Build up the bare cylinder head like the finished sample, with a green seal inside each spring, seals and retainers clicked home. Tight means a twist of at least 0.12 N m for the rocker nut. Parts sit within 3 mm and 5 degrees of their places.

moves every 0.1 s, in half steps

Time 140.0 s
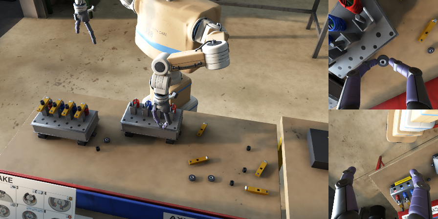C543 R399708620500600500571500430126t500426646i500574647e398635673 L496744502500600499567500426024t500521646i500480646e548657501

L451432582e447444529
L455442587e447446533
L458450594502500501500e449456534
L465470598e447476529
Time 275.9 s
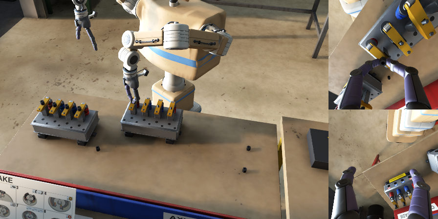C543 R403708605500600500572500430126t500426646i500574647e402635659 L465738530500600500557500418009t500513645i500487645e512645513

L504494501499616502500i500552452
L504494501499616502500t500460470
L503494503500616500500e499478520
L503494503500614500500
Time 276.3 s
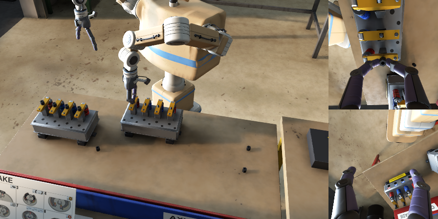C543 R403708605500600500572500430126t500426646i500574647e402635659 L465738530500600500468500405008t500512645i500487645e513640516

L503494503500616500500
L504494501500616500500
L506494502500616500500
L506494502499618502500
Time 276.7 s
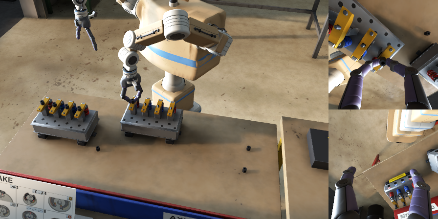C543 R403708605500600500572500430126t500426646i500574647e402635659 L464738530501600500408501461008t500512645i500487645e512637520

L506494502501616502500e499498502
L506494502500614500500
L506494500500614500500e499504498
L506494500500614500500
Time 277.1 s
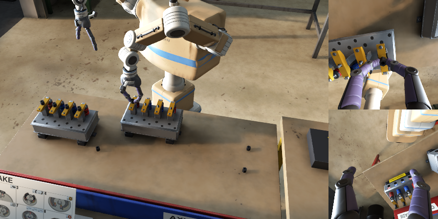C543 R403708605500600500572500430126t500426646i500574647e402635659 L464738530500600500409500542008t500512645i500487645e513636521

L506494500500616500500e499504496
L506494500500614500500e499506496
L506494500500616500500
L506494500500616500500e499502498
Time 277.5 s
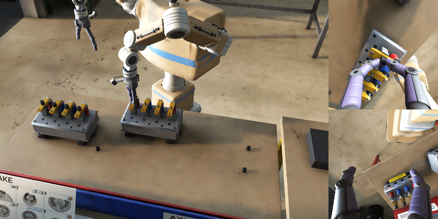C543 R403708605500600500572500430126t500426646i500574647e402635659 L465738530500600500461500592008t500512645i500487645e513636521

L504494499500614500500
L505494497502610501500
L505494497500584500500
L504494499500550500500
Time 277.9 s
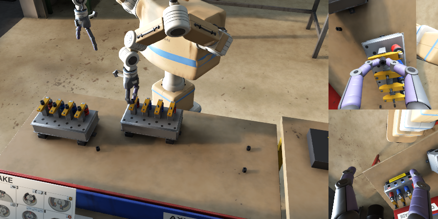C543 R403708605500600500572500430126t500426646i500574647e402635659 L465738530500600500539499592008t500512645i500487645e512635522

L504494499500524500500
hold
hold
hold
Lt500477488i500533481
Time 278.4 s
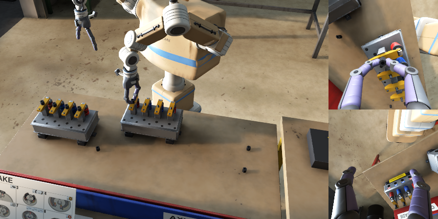C543 R403708605500600500572500430126t500426646i500574647e402635658 L465738530500600500554500584008t500512645i500487645e512634523

L504494499500494500500t500501500i500501500
L504494499500486500500t500502500i500498500
L504496499500474500500t500503500i500497500
L504498499500442500500t500503499i500497499
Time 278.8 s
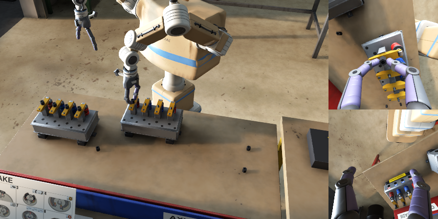C543 R403708605500600500572500430126t500426646i500574647e402635658 L465738530500600500545500589015t500515645i500484646e513635522

L502498501500410500500i500498500
L502498501500392500500t500502500
L502498501500392500500t500502501i500498501
L504498499500390500500t500502501
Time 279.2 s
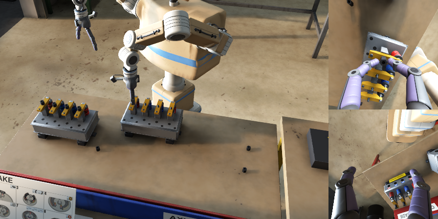C543 R403708605500600500572500430126t500426646i500574647e402635659 L465738530500600501476500597019t500518645i500482646e513638518

L504498499498390499500t500502501
L504498501498390499500i500499500
L504498501500392500500i500499500e496516491
L502498501500392500500t500501500
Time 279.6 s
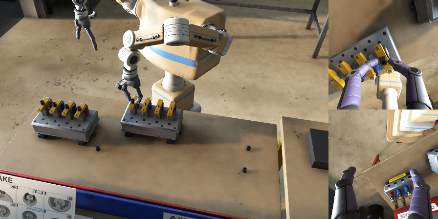C543 R403708605500600500572500430126t500426646i500574647e402635659 L465738530500600500419500559022t500520646i500481646e513642514

L502496501500392500500
L504498501500390500500
L504498499500388500500
L504498499498390499500
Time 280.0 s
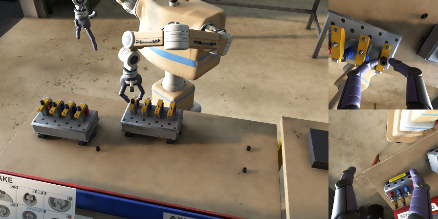C543 R403708605500600500572500430126t500426646i500574647e402635659 L465738530500600501403500474024t500521646i500480646e513646511

L504498501498390499500
L502498501500392500500
L502498501500392500500e498504501
L502498501500390500500
